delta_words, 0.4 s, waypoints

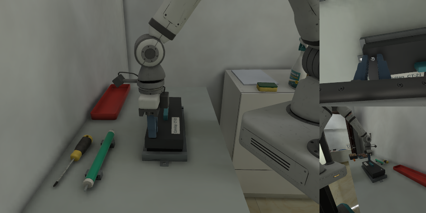R -27 338 559, 1 100 0, 13 0 99, 17. Base. Camera 422, -1 43 90, 100 2 0

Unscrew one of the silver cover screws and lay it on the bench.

R down 1 cw 24
